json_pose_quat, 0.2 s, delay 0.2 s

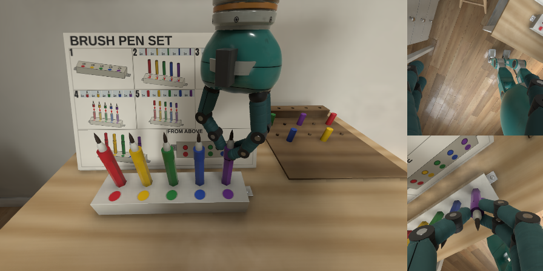R 335 -144 129, -3 0 -100, -80 -60 2, 8, tips 0 -13 145, 12 13 146, -12 11 147. L 313 358 418, 0 -1 -100, 1 -100 1, 126, tips 0 75 145, 12 -74 147, -12 -74 147. Base. Head -24 37. Camera 188 -35 278, 73 -33 -60, -41 -91 0
{"right": {"position": [0.335, -0.144, 0.129], "rotation": [0.005, 0.895, -0.446, -0.015], "gripper": 0.008, "thumb": [0.000, -0.013, 0.145], "index": [0.012, 0.013, 0.146], "middle": [-0.012, 0.011, 0.147]}, "left": {"position": [0.313, 0.358, 0.418], "rotation": [0.003, 1.000, 0.003, 0.001], "gripper": 0.126, "thumb": [0.000, 0.075, 0.145], "index": [0.012, -0.074, 0.147], "middle": [-0.012, -0.074, 0.147]}, "base": [0.000, 0.000, 0.000], "head": [-0.420, 0.640]}

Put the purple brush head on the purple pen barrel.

{"right": {"position": [0.336, -0.146, 0.127], "rotation": [0.003, 0.621, -0.783, -0.014], "gripper": 0.000, "thumb": [0.000, 0.002, 0.138], "index": [0.012, 0.001, 0.141], "middle": [-0.012, 0.000, 0.142]}}
